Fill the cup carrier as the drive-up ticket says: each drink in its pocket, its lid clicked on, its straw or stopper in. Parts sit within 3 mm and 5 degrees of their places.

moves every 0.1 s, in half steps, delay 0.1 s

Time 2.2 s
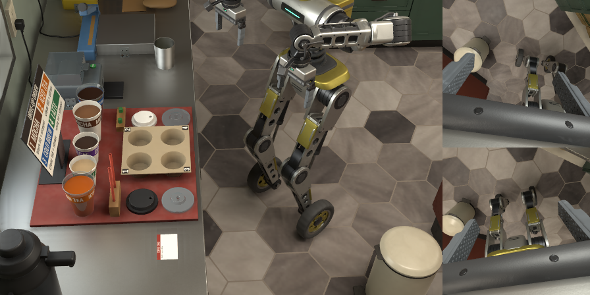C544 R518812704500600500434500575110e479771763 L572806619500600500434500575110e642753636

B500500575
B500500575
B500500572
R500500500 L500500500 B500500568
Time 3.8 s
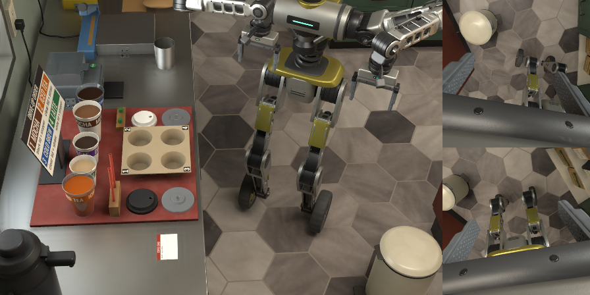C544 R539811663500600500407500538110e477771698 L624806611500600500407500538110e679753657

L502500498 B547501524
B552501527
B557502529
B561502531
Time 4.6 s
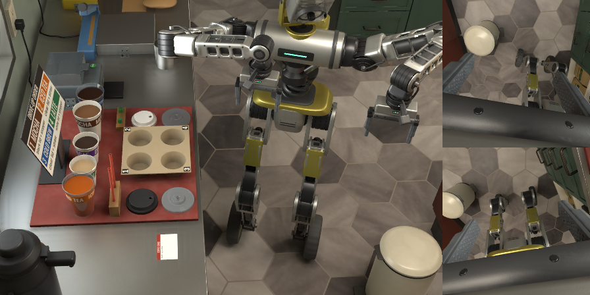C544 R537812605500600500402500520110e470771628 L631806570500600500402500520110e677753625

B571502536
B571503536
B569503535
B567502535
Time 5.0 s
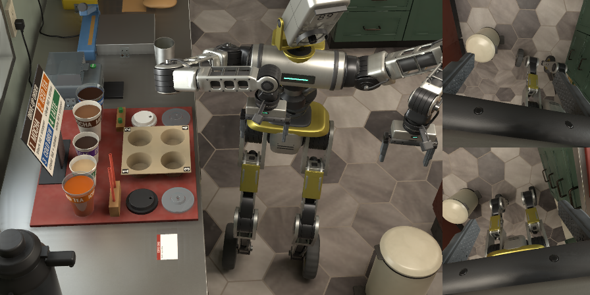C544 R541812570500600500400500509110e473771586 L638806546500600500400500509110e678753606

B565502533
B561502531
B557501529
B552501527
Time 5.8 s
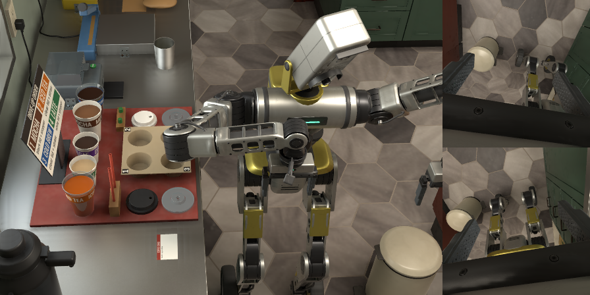C544 R555812520500600500400500492110e484771526 L655806511500600500400500493110e683753579

B520500510
R498500502 B513500506
hold
B501500497
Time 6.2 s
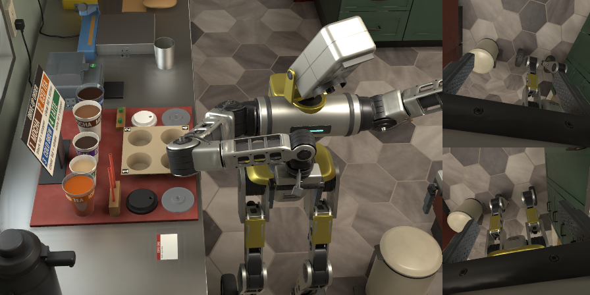C544 R556812515500600500400500491110e486771518 L656806508500600500400500491110e684753575

B499500490
B500500481
B500500473
L500500498 B500500465
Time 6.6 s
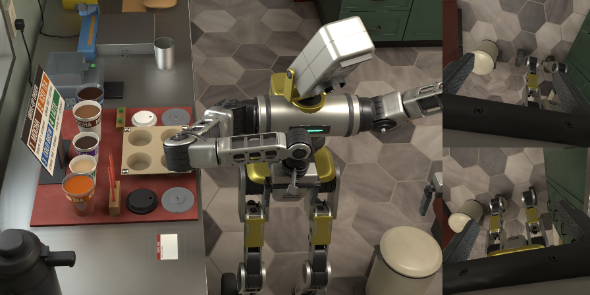C544 R552812516500600500400500496110e482772523 L651806504500600500400500496110e682753569

R498500500 L498500498 B500500458
B501500451
B501500445
B500500439
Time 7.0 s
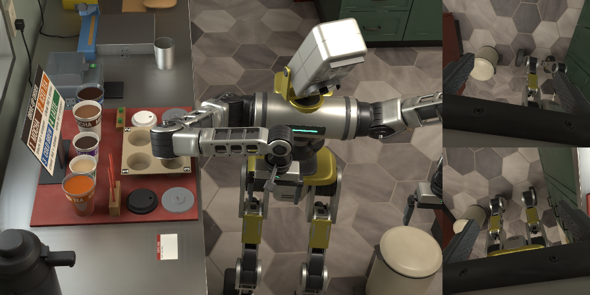C544 R540812519500600500401500511110e471772536 L636806493500600500401500511110e677753553

B500500433
B500500429
L498500498 B500500425
B500500422
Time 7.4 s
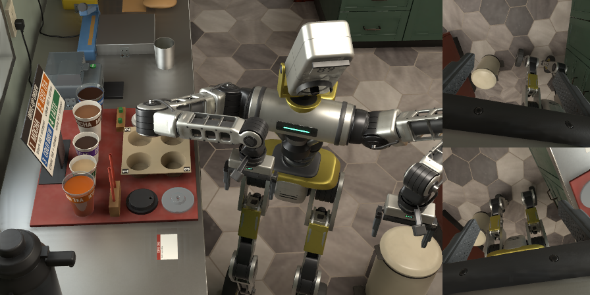C544 R523812527500600500405500532110e460772559 L612806481500600500405500532110e664753531

B500500420
B500500419
B500500418
B500500418
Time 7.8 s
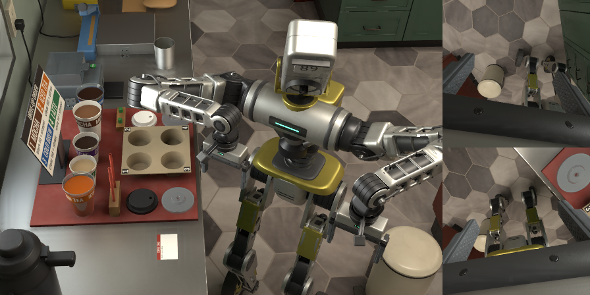C544 R507812541500600500416500554110e453772587 L581806474500600500416500554110e644752509

B500500419
B500500421
B500500424
B500500428
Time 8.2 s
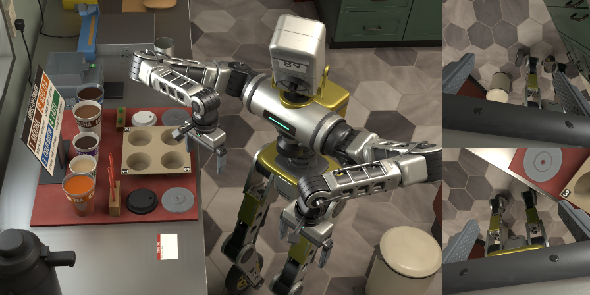C544 R495812558500600500431500573110e454772615 L551806475500600500432500573110e620752494

B500500432
B500500436
L502500500 B500500442
B500500449
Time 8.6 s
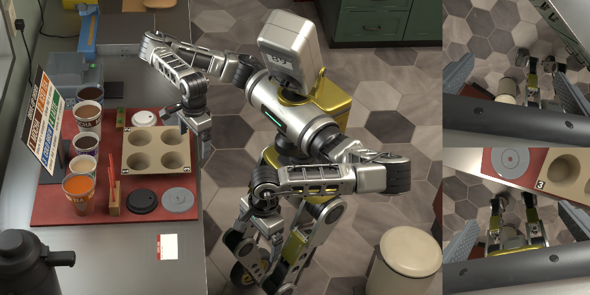C544 R488812573500600500447500585110e459772638 L527806481500600500447500585110e599753486

B500500456
B500500462
B500500470
B500500478
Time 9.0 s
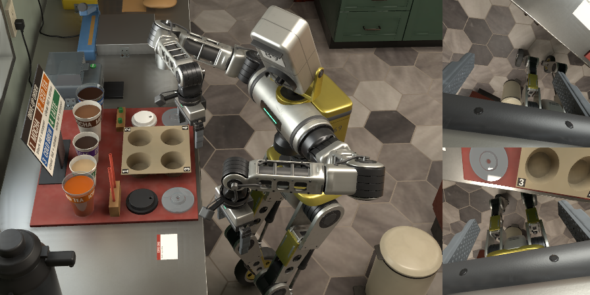C544 R486812583500600500457500590110e465772650 L513806487500600500458500591110e585753483

L502500498 B500500486
R502500498 L504500497
hold
hold
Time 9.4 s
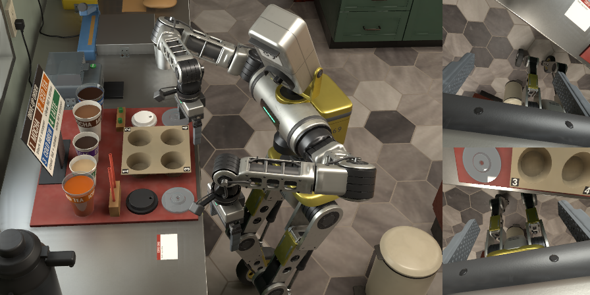C544 R486812585500600500460500591110e466772653 L511806488500600500460500592110e583753483

hold
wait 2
R504502499500502498500
R511504496499504492500
R519504492497506486500
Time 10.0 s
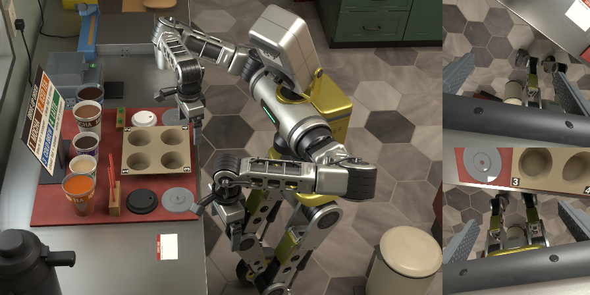C544 R486812585501600500461501592110e466772652 L511806488500600500460500592110e583753483

R526504489497510482500e498504500
R534506487496514476500e498504502
R542506484494518471500e498508502
R550502483496522466500e496514501
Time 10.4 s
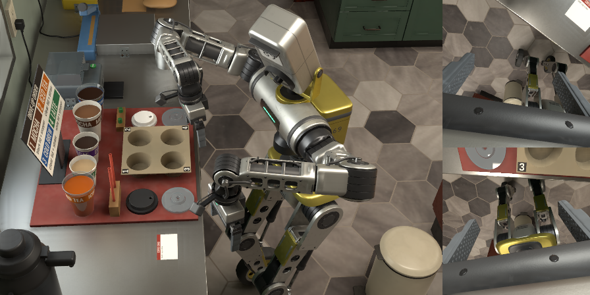C544 R493813582517599496469509595110e465773653 L511806488500600500460500592110e583753483

R557496477498526460500e496514499
R560490474499530453500e496514501
R563482470500534447500e494518503
R563472466503540442500e494520503
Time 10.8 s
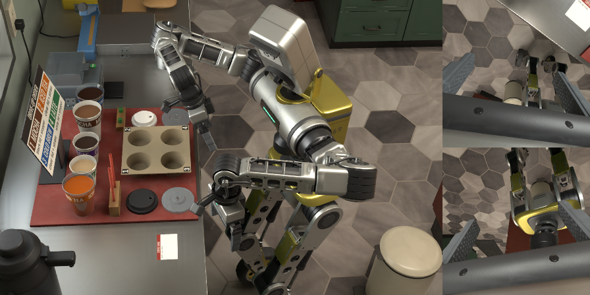C544 R505812577545588489494516599110e464777653 L511806488500600500460500592110e583753483

R558462461511544437500e494522501
R551452456515548430500e496522499
R541442448518550425500e495524505
R526434442524552420500e495526505
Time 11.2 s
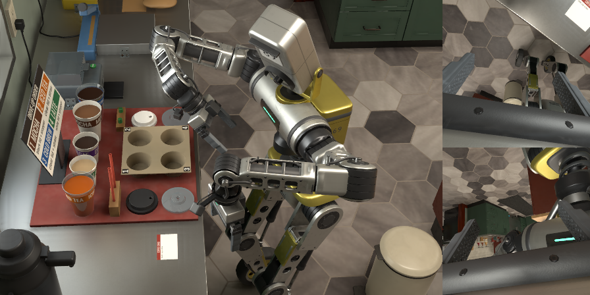C544 R517803568576559474533500594110e463781653 L511806488500600500460500592110e583753483

R507428438533554414500e495528505
R483428432540556409500e495530507
R460436426545556404500e496528503
R435448423548554399500e497528505
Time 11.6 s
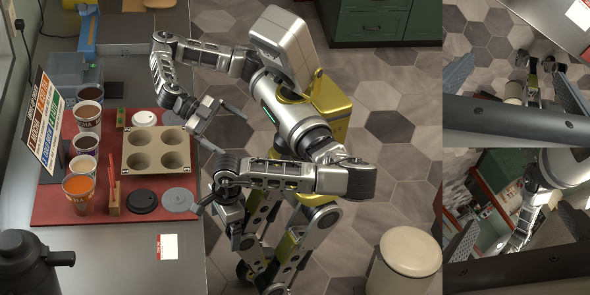C544 R517787553584515448551447568110e462787653 L511806488500600500460500592110e583753483

R410466423553552394500e497532507
R390492425559552391500e498534502
R377522432562550387500e499532504
R369552443563548380500e499534504
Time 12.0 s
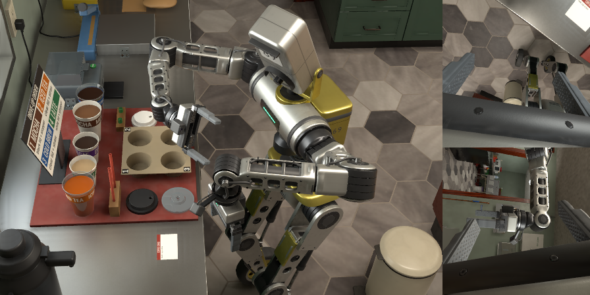C544 R496783537555486418504402520110e462793654 L511807488500600500460500592110e583753483

R369586455563548378500e500534508
R380578466553550415500
R393526473539550480500
R403480482535548524500e502438487
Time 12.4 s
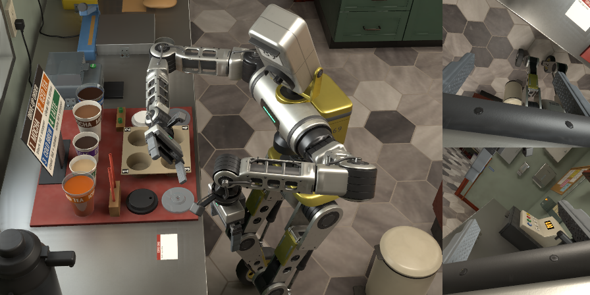C544 R469797527513499401439421493110e462793654 L511806488500600500460500592110e583753483

R410466497537546536500e506430487
R417462512540542537500e510428488
R425458524541540535500e514428489
R438458536542538531500e517432491
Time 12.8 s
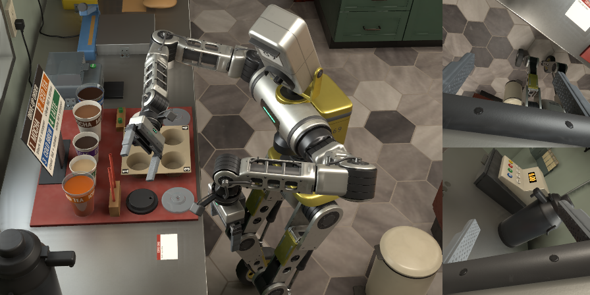C544 R450790528477525406457411487110e464778651 L511806488500600500460500592110e583753483

R448458548544534528500e521432492
R460460556544532520500e523436494
R472496556530538486500e521452492
R481534550509552451500e513472492
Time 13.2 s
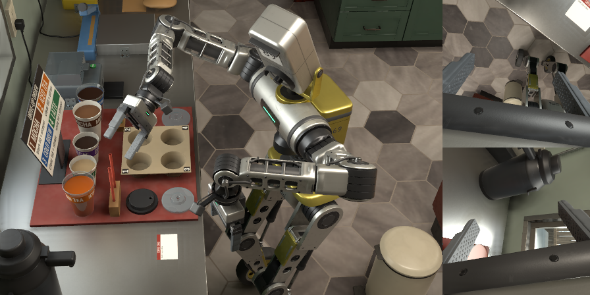C544 R440781538450546427466412468110e468765650 L511806488500600500460500592110e583753483

R487552547501560441500e508482488
R495550548497560443500e508482488
R501544549499560449500e508484490
R505536548500558455500e508484490
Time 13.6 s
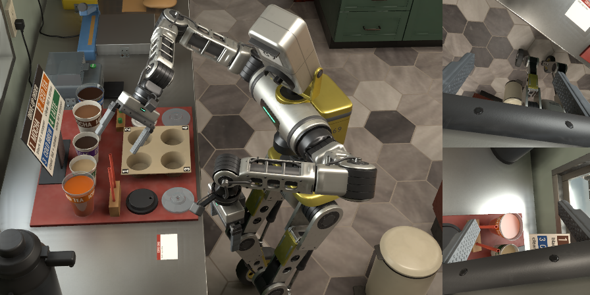C544 R437792549447569450423436493110e470761648 L511806488500600500460500592110e583753483

R507532548501558461500e508486490
R509528547502556467500e507488493
R510530551502550467500e502494502
R509538557503542461500e499502514
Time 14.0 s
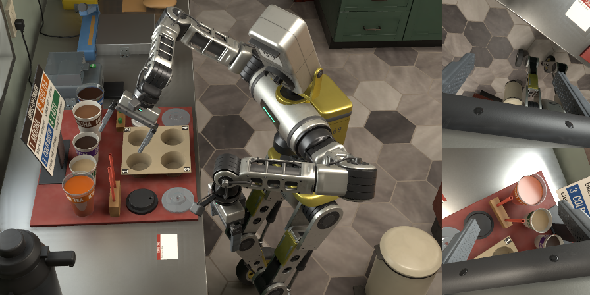C544 R439799560453584473413460528110e471759647 L511806488500600500460500592110e583753483

R508542562502538459500e496510523
R511538557503534461500e494512523
R515530548502528465500e496512521
R516524540503524471500e497510517
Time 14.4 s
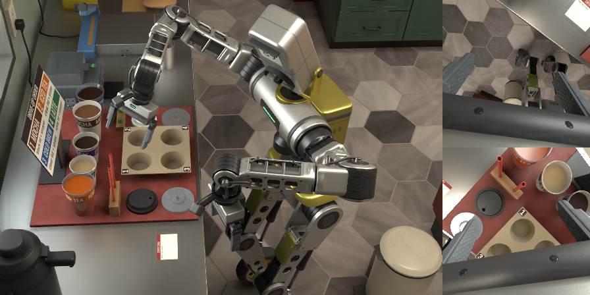C544 R441807572474595485416485552110e470761652 L511806488500600500460500592110e583753483

R512518532504520477500e496510513
R511512524503516481500e498506511
R507510517501512486500e500504508
R504506511500506492500
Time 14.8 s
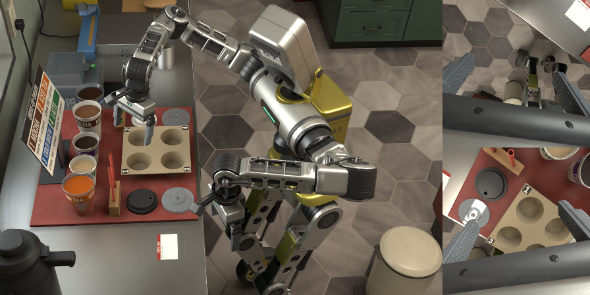C544 R444811579488599489423498564110e470763655 L511806488500600500460500592110e583753483

R503502506501502496500
hold
R502500498500500500500
hold
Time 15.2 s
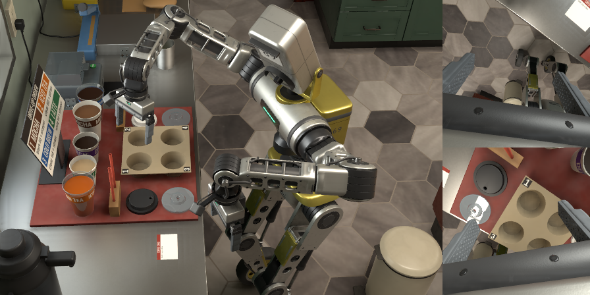C544 R445811580491599490424500565110e470763655 L511806488500600500460500592110e583753483

R500500500
R496494501
R490486500
R473482497
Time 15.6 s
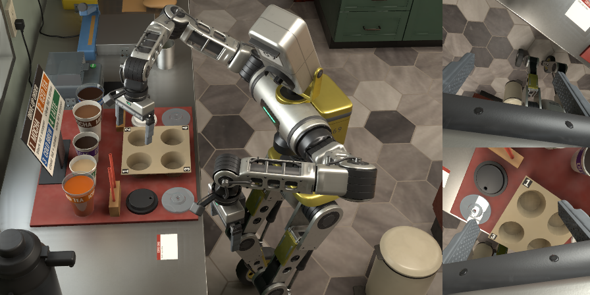C544 R444810580491599490424500565110e470763654 L511806488500600500460500592110e583753483

R442486495
R415496492500500500490
R402504490e490514447
R402512490e490518439
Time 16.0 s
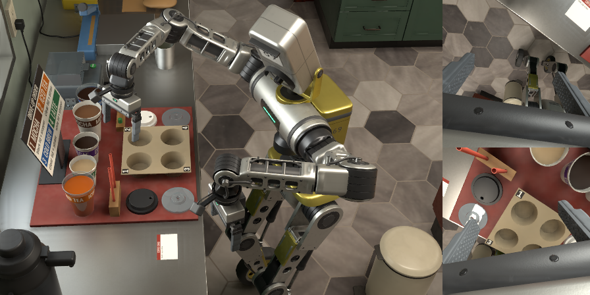C544 R430808579491599489424500565100e468765646 L511806488500600500460500592110e583753483

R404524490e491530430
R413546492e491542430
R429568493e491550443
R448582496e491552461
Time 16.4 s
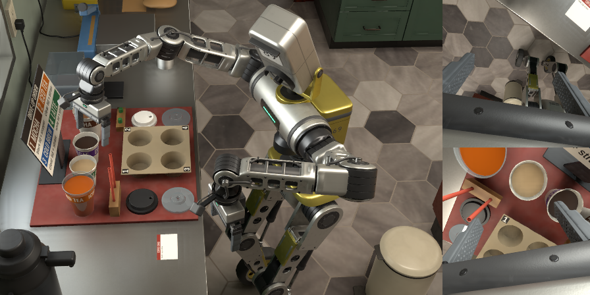C544 R411815577491599489424500565100e466774631 L511807488500600500460500592110e583753483

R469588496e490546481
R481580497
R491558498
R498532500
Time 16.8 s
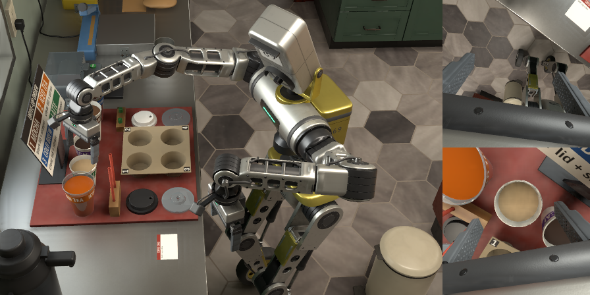C544 R405833576491599490424500565100e464782629 L511806488500600500460500592110e583753483

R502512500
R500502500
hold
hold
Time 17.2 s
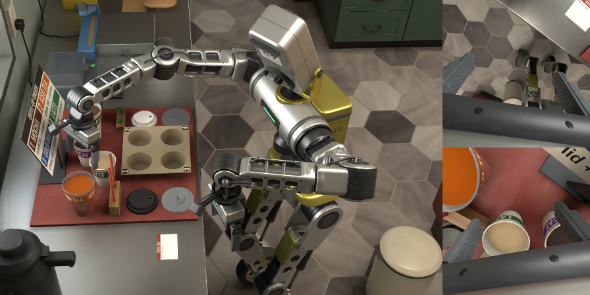C544 R405836576491599489424500565100e464783629 L511806488500600500460500592110e583753483

R502488502500496498500
R507480503502490498500
R519484505506472499500
R532496508508452499500
